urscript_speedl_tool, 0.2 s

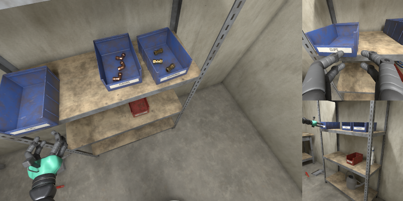R -409 540 106, -40 25 88, 92 3 40, 41, tips 19 -29 146, 18 29 146, -18 28 147, -18 -28 146. Camera 1097, -1 89 45, 100 1 0

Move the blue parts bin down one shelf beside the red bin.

speedl(in_tool([0.110, -0.003, -0.028, 0.00, 0.00, 0.00]), a=5)
rq_move(172)
set_thumb([0.000, 0.000, 0.000])
set_index([0.000, 0.000, 0.000])
set_middle([0.000, 0.000, 0.000])
set_ring([0.000, 0.000, 0.000])
